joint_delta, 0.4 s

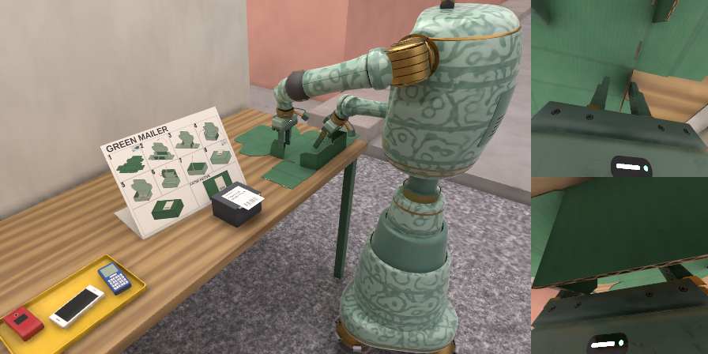R joints 14 7 -34 94 21 -88 60, 462 -99 18, 49 1 -87, -3 100 0, 110. L joints 75 12 -103 59 104 -78 74, 529 92 59, 1 0 -100, -2 100 0, 34. Torso joints 409. Base. Camera -296 1218 764, 54 -66 -53, -78 -63 -2

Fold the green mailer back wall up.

R504503492475488530499501 L503522510492511489471477 B500500500
